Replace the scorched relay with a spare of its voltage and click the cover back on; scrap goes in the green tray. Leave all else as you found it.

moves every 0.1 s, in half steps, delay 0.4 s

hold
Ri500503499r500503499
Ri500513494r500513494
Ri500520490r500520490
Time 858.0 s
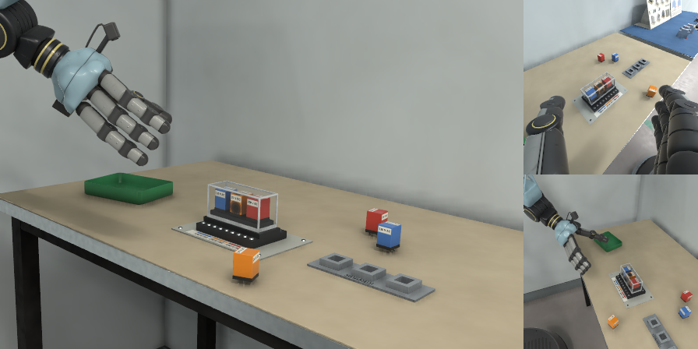C513 R460535503584554507504506400152t500408676i530590678m500590678r470590678e403392451

Ri500528483r500528483
Ri500522485r500522485
Ri500512491r500512491
Ri500506494r500506494
hold
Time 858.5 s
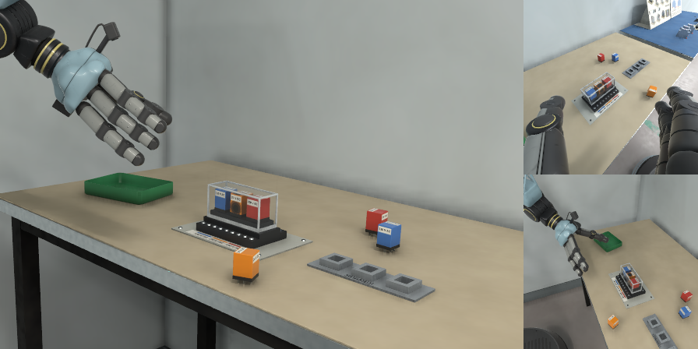C513 R460535503584554507504506400152t500408676i530605671m500590678r470605671e403392451

Ri500503497r500503497
R502500505502502501500i500503497r500503497
R507500513504504502500i500503497r500503497
R514498529509506504500i500503497r500503497
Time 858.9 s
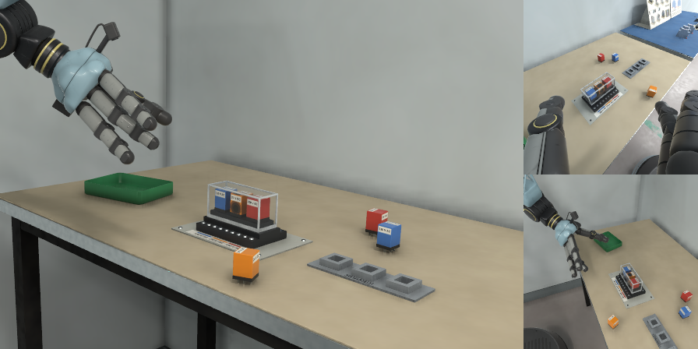C513 R460535503584554507504506400152t500407676i530622660m500590678r470622660e403392451

R522498546516510508500i500503497r500503497
R532498565523518512500i500503497r500503497
R542498577530524517500i500503497r500503497
R542496563537530521500i500503497r500503497
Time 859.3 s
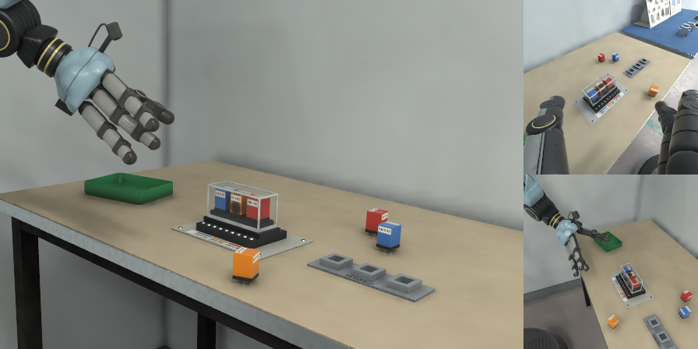C513 R461535505584555506502508400152t500407676i530619662m500590678r470619662e403392451

R538494528546536525500i500504497r500504497
R529494496550540529500
R522496478550544529500
R518500473547546530500i500505496r500505496
